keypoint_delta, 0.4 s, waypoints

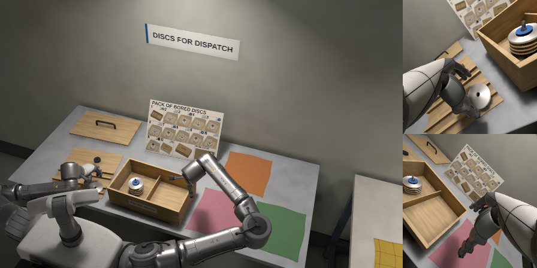R -23 1307 1075, 0 100 0, 3 0 100, 104, tips 9 -10 133, 25 112 135, 6 113 135, -11 113 131. L -513 1471 1215, 1 100 3, -30 3 -95, 87, tips 10 1 134, 25 -102 135, 7 -103 135, -11 -43 71. Base. Camera 1539, 1 68 73, 100 -2 0

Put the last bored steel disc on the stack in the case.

R500500500 L499540500499500499499500500t500500500i500501500m500500500r500500500 B500500500
